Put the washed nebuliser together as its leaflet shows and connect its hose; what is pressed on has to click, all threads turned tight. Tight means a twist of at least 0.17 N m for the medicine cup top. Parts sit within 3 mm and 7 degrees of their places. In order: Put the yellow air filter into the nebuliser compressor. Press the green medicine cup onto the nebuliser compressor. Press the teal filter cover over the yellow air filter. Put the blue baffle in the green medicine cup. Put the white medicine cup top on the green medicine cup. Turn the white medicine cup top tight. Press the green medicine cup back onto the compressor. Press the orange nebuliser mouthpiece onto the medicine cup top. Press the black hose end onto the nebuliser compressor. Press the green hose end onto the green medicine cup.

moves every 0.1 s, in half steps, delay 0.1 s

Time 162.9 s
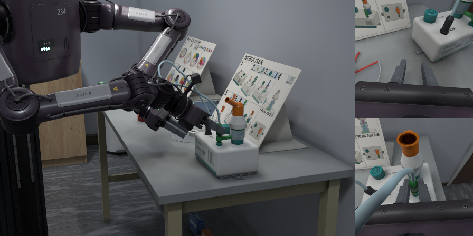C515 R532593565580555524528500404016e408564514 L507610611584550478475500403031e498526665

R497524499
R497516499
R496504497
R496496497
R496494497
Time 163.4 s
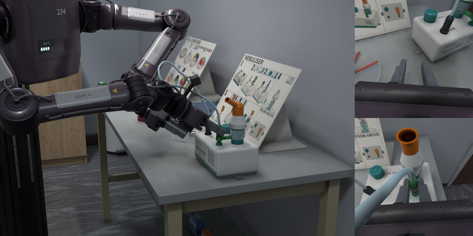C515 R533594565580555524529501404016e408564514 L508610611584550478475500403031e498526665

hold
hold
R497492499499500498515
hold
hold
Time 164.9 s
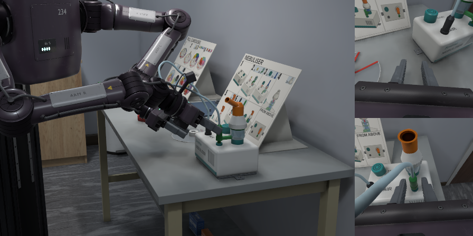C515 R526591562580555524529500404031e403565510 L508610611584550478475500403031e498526665

R445474454e452498466
R444472439e448494464
R444472434
R447472435
R458478447
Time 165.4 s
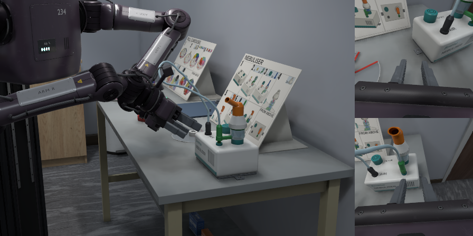C515 R512584547580555524528500404031e388562500 L508610611584550478475500403031e498526665

R470484464
R485492483
hold
R498498501
hold
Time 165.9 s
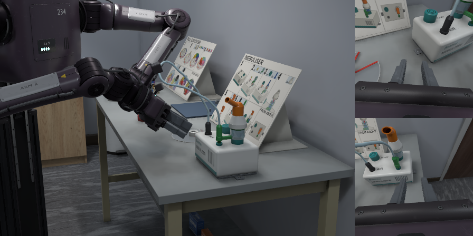C515 R508582542580555524529500404031e383560497 L508610611584550478475500403031e498526665

hold
R498498501
hold
hold
hold
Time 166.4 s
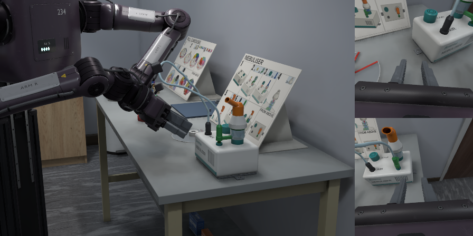C515 R508582542580555524529500404031e383560497 L508610611584550478475500403031e498526665

hold
hold
hold
hold
hold
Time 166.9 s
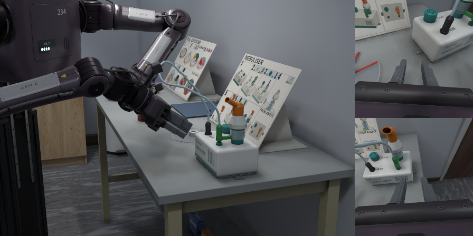C515 R508582542580555524529500404031e383560497 L508610611584550478475500403031e498526665

done
